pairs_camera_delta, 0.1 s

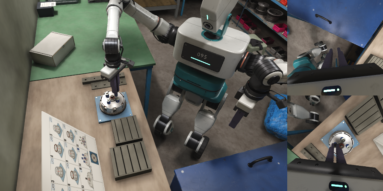R -138 -27 1021, -4 66 75, -52 62 -59, 9. L 352 104 800, -4 66 75, -67 53 -52, 20. Base. Camera 855, 5 -67 -74

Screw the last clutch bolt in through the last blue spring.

R: position x=-1 y=+0 z=+0 rotation rx=-1.2 ry=+17.7 rz=+19.7 grip=+10 | L: position x=+0 y=+0 z=+0 | base forward=+0 left=+0 turn_left=+0.0
